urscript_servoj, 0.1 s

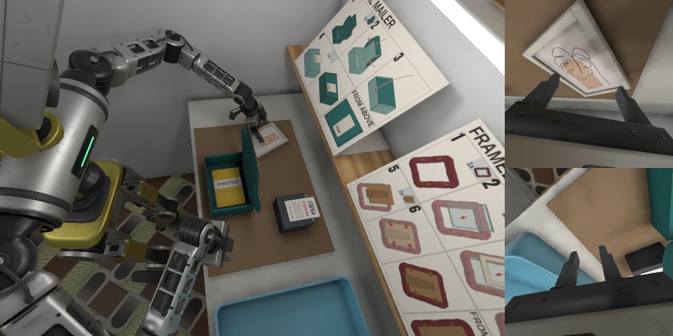R joints 55 42 -71 122 46 -95 79, 414 -149 132, 33 -4 -94, 13 99 0, 34. L joints 58 62 -80 85 67 -40 18, 543 363 62, 50 -10 -86, 20 98 0, 94. Torso joints 451. Base. Camera 418 -259 865, 8 47 -88, 100 0 10
servoj([0.9569, 0.7386, -1.2333, 2.1250, 0.8011, -1.6500, 1.3714]) # right
rq_move(176) # right
servoj([1.0103, 1.0819, -1.4010, 1.4810, 1.1650, -0.7038, 0.3197]) # left
rq_move(37) # left
set_torso([0.451])
set_base([0.000, 0.000, 0.0000])

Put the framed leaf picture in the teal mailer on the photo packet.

servoj([0.9571, 0.7366, -1.2335, 2.1244, 0.8002, -1.6499, 1.3721]) # right
servoj([1.0294, 1.0074, -1.3955, 1.4305, 1.1704, -0.7264, 0.2800]) # left
set_base([-0.002, 0.000, 0.0373])
